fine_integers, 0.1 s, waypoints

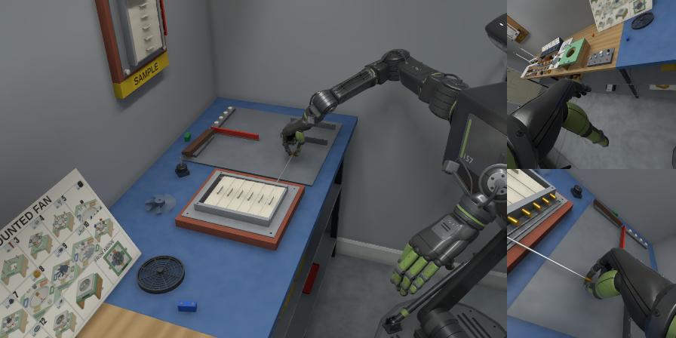R 383 -538 856, 1 6 -100, 74 -67 -3, 0, tips 15 36 124, 16 58 125, 6 44 69, -10 40 61, -20 38 55. L 441 250 1060, 0 0 -100, -100 0 0, 96, tips 15 12 123, 21 -106 124, 4 -106 125, -13 -107 122, -28 -104 102. Base. Camera 930 761 1744, -24 -79 -56, -95 31 -3
38305,-53841,85571,-28229,-12575,-458,0,1489,3620,12410,1641,5792,12496,649,4393,6917,-973,4020,6108,-2042,3803,5493,44056,24993,105980,22207,-22209,-45,9600,1506,1197,12309,2109,-10565,12424,399,-10619,12530,-1254,-10688,12155,-2813,-10438,10222,0,0,0

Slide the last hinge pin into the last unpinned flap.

38683,-53335,85771,-28154,-12701,-596,0,1661,4713,12052,1785,4794,12141,643,4386,6897,-993,4049,6140,-1984,3792,5480,44059,25000,105958,22205,-22208,-34,9600,1506,1197,12309,2109,-10565,12424,399,-10619,12530,-1253,-10688,12155,-2813,-10438,10222,-2,-2,-2
